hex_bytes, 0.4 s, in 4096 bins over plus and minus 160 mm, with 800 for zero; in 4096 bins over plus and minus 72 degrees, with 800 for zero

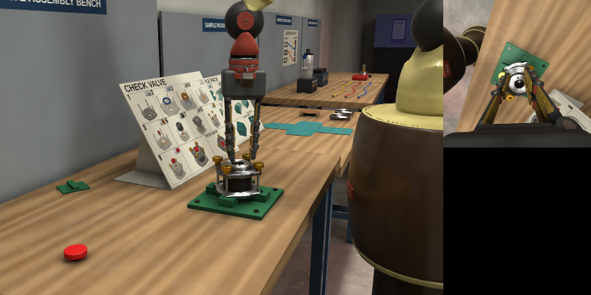R 45 254 924, -1 100 0, -100 -1 -9, 34. Base. Camera 390, 0 26 97, 100 0 0

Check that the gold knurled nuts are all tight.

7E571680780480B3D3BDE800800800
